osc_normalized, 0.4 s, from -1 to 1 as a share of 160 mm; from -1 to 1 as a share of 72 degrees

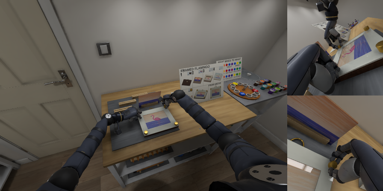R 616 -341 44, 1 0 -100, 100 -10 0, 13, tips 16 33 124, 24 61 125, 6 62 125, -10 40 64, -21 39 58. L 571 -129 38, 12 -59 -80, -16 78 -61, 0, tips 21 -44 80, 17 -48 124, 6 -43 75, -10 -40 66, -22 -39 60. Base. Camera 126 -23 647, 72 -21 -66, -28 -96 0

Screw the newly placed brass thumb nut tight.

[0.002, -0.001, -0.002, 0.002, 0.005, -0.328, 1.00, 0.001, 0.016, -0.009, -0.003, -0.009, -0.005, 0.000, -0.008, -0.004, 0.001, -0.002, -0.028, 0.006, 0.007, -0.020, 0.000, 0.000, 0.000, 0.000, 0.000, 0.000, 1.00, 0.000, 0.000, 0.000, 0.000, 0.000, 0.000, 0.000, 0.000, 0.000, 0.000, 0.000, 0.000, 0.000, 0.000, 0.000, 0.001, 0.000, 0.001]
